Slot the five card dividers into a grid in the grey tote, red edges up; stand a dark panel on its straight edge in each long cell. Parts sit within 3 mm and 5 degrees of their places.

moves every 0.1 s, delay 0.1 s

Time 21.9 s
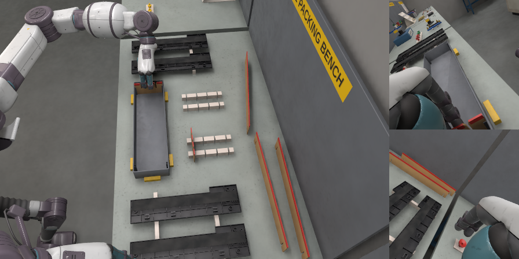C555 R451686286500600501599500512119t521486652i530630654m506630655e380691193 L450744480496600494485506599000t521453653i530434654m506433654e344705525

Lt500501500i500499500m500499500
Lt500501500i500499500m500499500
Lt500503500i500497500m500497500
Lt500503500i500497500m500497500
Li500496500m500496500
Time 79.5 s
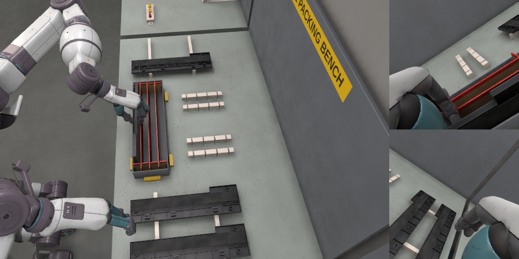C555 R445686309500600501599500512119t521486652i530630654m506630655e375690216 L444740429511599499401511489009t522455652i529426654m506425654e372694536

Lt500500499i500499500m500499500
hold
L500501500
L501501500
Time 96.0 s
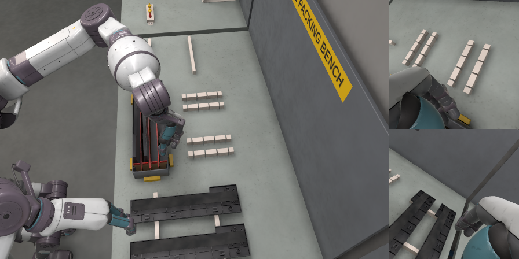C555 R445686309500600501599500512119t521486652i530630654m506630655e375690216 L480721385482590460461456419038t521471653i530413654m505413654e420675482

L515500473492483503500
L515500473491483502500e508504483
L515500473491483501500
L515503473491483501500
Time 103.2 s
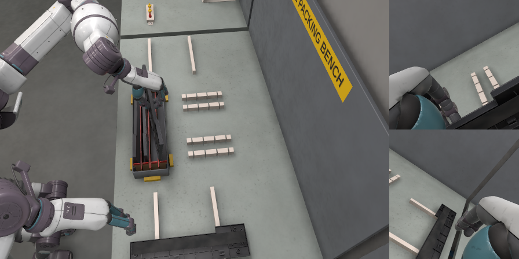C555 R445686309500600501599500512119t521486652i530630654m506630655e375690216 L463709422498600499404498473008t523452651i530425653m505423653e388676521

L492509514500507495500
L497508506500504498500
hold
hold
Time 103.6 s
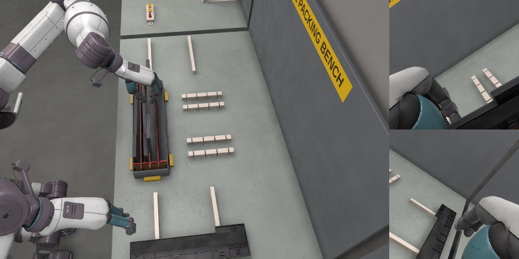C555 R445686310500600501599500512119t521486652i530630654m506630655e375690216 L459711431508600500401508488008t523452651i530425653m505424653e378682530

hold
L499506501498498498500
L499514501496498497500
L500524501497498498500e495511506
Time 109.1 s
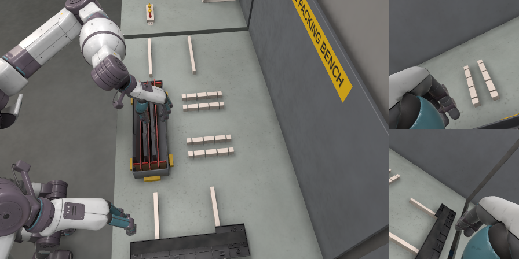C555 R446686309500600501599500512119t521486652i530630654m506630655e375690216 L467722416495600494407494465037t521471653i530413655m505413655e397681515

L515499461497484508500e534493456
L515499461496484507500e530495457
L515500460496484507500e527494456
L515500461495484507500e521486457
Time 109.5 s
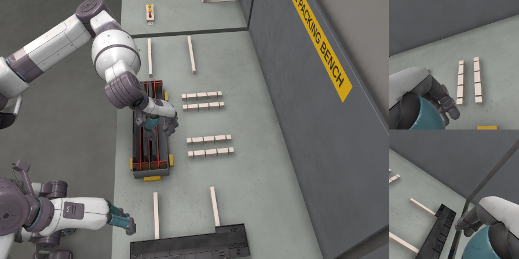C555 R445686309500600501599500512119t521486652i530630654m506630655e375690216 L473722399486598486420481444037t521471653i530413655m505413655e412678496

L515499461495484506500e516482459
L514499462494484505500e516490460
L514499462494484505500e517500461
L514500462493484505500e516504463
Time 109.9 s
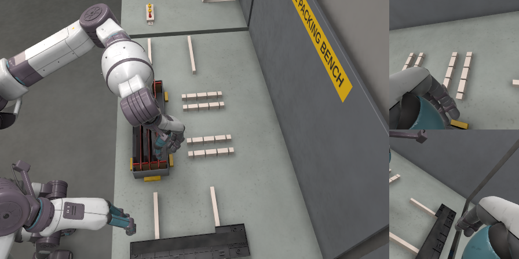C555 R445686309500600501599500512119t521486652i530630654m506630655e375690216 L479721381481595475438468428037t521471653i530413655m505413655e421673478

L514500462493484505500e514504464
L514499462493484504500
L513500462492484503500
L513501462492484503500
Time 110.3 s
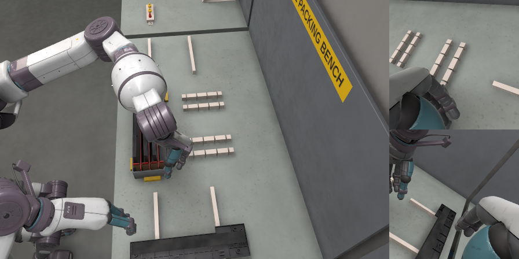C555 R446686309500600501599500512119t521486652i530630654m506630655e375690216 L485721364481590461460457420037t521471653i530413655m505413655e427674462

L513500462492484503500e508505468
L513500462492484502500e506504470
L512500462491484501500e506506472
L512500462491484501500e505507473
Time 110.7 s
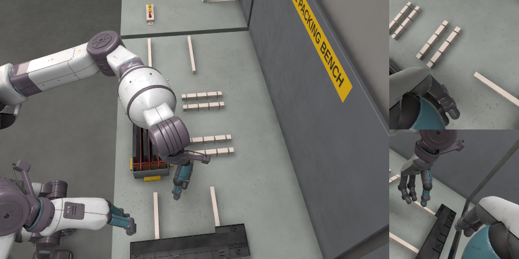C555 R446686309500600501599500512119t521486652i530630654m506630655e375690216 L490721349487585448479447418037t521471653i530413655m505413655e431677448

L512505462491484501500
L512514462491484500500
L510527468493486500500
L507539478495490499500e505521491
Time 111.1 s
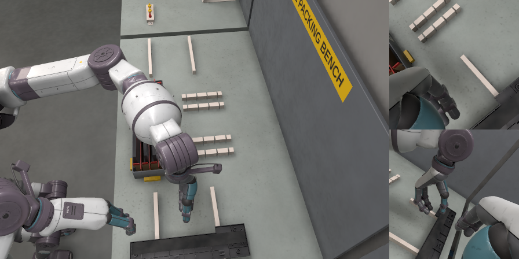C555 R445686309500600501599500512119t521486652i530630654m506630655e375690216 L496722332499577437499437423037t521471653i530413655m505413655e433682436

L503541488496495499500
L501532497498498499500
L500519501
hold
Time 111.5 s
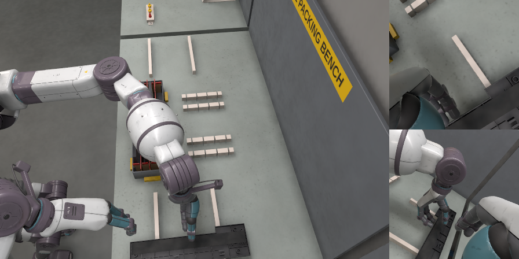C555 R446686309500600501599500512119t521486652i530630654m506630655e375690216 L499738323508573432509432428037t521471653i530413655m505413655e435691434

L500502500
hold
hold
hold
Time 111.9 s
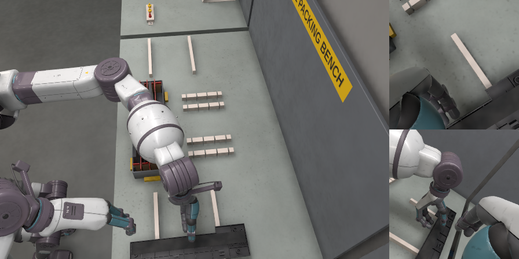C555 R445686309500600501599500512119t521486652i530630654m506630655e375690216 L499740323508573432509431428037t521471653i530413655m505413655e435692434

L499509499
L499519497
L499527497e502513499
L500526497e501511500
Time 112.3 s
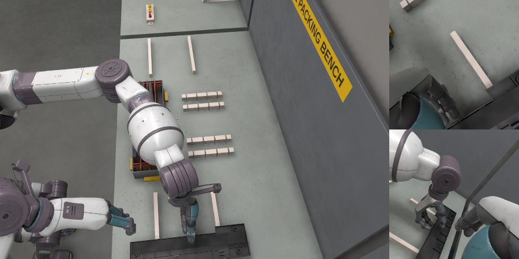C555 R445686309500600501599500512119t521486652i530630654m506630655e375690216 L499744323508573432508432428037t521471653i530413655m505413655e436694434

L501518494e501507494
L501507490499499500500
L501497492496499500500
L500492497493500499500t500499500i500502500m500501500
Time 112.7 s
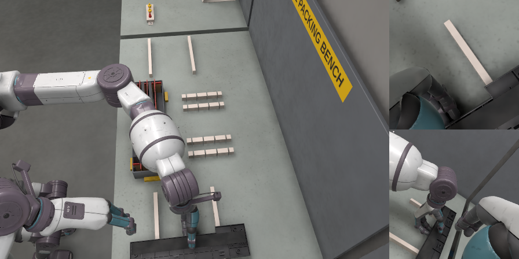C555 R445686310500600501599500512119t521486652i530630654m506630655e375690216 L500752321508573432509431428037t521471653i530413655m505414655e436698432

L500488502491500499500t500497500
L500487503490500499500t501492499i500506499m500504499
L499489502490500499500t501485497i500509498m501505498
L500492501491500499500t501486496i500509497m501505498
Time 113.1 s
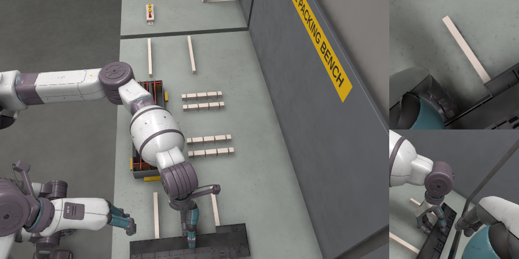C555 R445686310500600501599500512119t521486652i530630654m506630655e375690216 L500747320509564424508423437032t521468653i530415654m505415655e436700438

L500495501493500499500t501486496i500509497m500504498
L500498502496500500500t501494499i500504499m500502500
L500500501497501500500t501495499i500504500m500502500
L500500501t501495499i499505499
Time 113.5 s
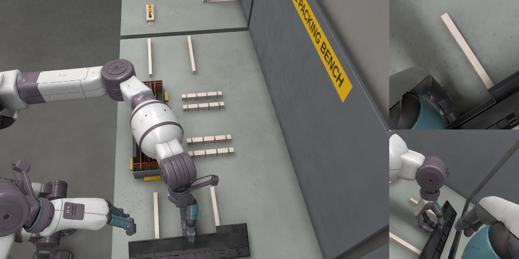C555 R445686309500600501599500512119t521486652i530630654m506630655e375690216 L499744320510556418507417444011t523453649i530423652m506420652e436703444

L500501502498500500500t501490497i499511497m500506499
Lm500506499
L500501502499500500500t501490497i500511497m500506499
L499501501499500499500t501488496
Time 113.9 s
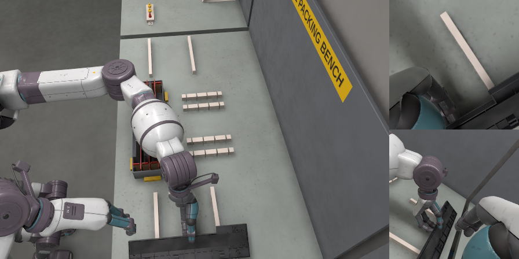C555 R445686309500600501599500512119t521486652i530630654m506630655e375690216 L500745320510554416507416447008t522453650i529425653m506423653e436704446

Li500511497m500505499
Lt501487496
hold
Lt501486495i500511496m500505498
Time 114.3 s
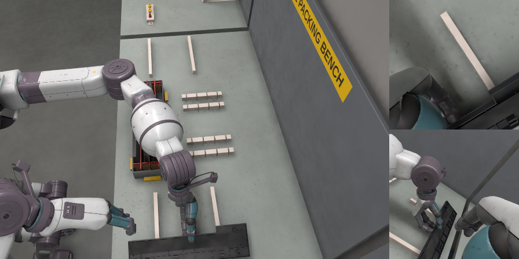C555 R445686309500600501599500512119t521486652i530630654m506630655e375690216 L499745321510553416506415447008t522453650i529425653m506424653e435705447

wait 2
L501488500501503501500e500489496
L501473500503505501500
L501457500506508500500
L501449501508511500500
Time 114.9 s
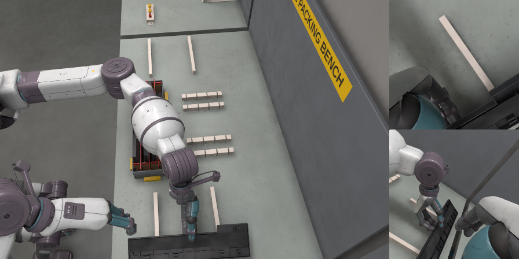C555 R446686310500600501599500512119t521486652i530630654m506630655e375690216 L500740321507554416505416446008t522453651i530425653m506425653e435701445

L500447505509513499500
L499452512510515499500e495461481
L496463522511515499500
L493473530511515498500
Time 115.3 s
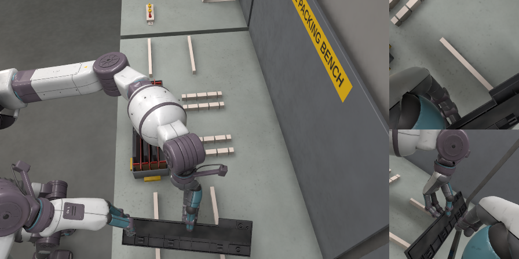C555 R445686309500600501599500512119t521486652i530630654m506630655e375690216 L499719324492565424493424435008t522453651i530426653m506425653e434686436

L491485537511516497500
L490492541511516497500
L489496543510516497500
L489497544510516496500e493489531
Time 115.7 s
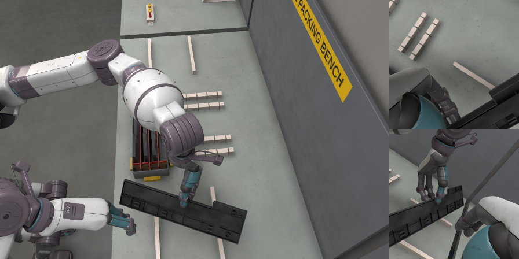C555 R445686309500600501599500512119t521486652i530630654m506630655e375690216 L494712339479577439475436428008t522453651i530426653m506425653e432678442

L488497544510516495500e488477533
L487497544510516495500e484472535
L487496544509515494500e485480536
L487497544509515494500e486489537
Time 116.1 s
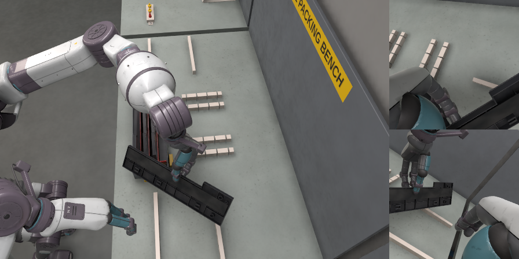C555 R446686309500600501599500512119t521486652i530630654m506630655e375690216 L490711356473585454456447427008t522453651i530426653m506425653e427670456

L487498544509516494500e485491537
L487496543508516493500
L486497543508516492500
L486497544507515492500
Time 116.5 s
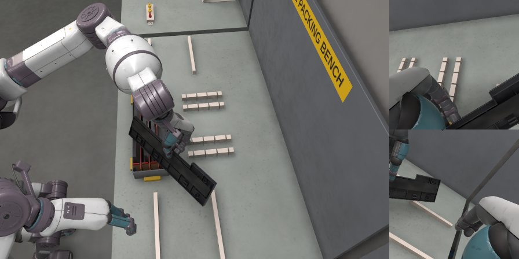C555 R446686309500600501599500512119t521486652i530630654m506630655e375690216 L483710378474593474433464436008t522453651i530426653m506425653e420666473

L486498544506515492500e476499545
L486498544506516492500t501485495i500512497m500505499e474502546
L485497544506516491500e474509546
L485497544505515491500
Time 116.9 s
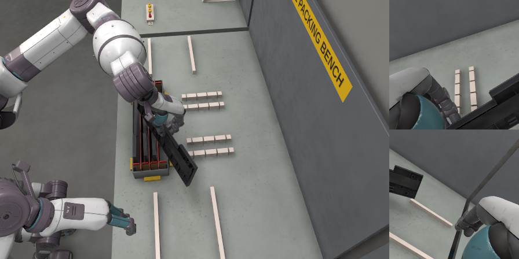C555 R445686309500600501599500512119t521486652i530630654m506630655e375691216 L477710398482598489416479451008t522453651i530426653m506425653e410666492

L485498545504515491500t501483494i500512496m501506498
L485498545503515491500
L485499544503515490500e457514548
L486500542502515491500e454515546
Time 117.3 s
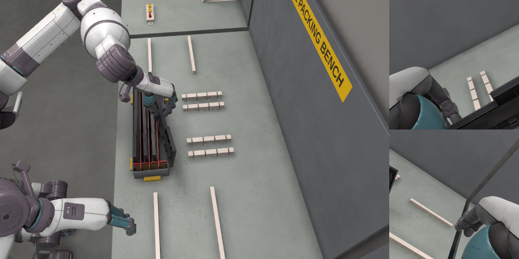C555 R445686309500600501599500512119t521486652i530630654m506630655e375690216 L472709415494600498406493468008t522454651i530426654m506425654e396672512

L489504532501511493500
L493509521500507495500
L497508510
L500503503
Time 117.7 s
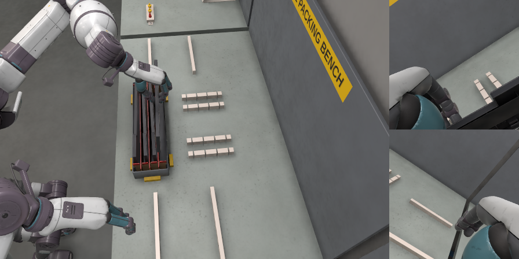C555 R445686310500600501599500512119t521486652i530630654m506630655e375690216 L467711431507600500401507487008t522454651i530426654m506425654e381679527

hold
hold
L500505500500498498500
L501511500500497497500
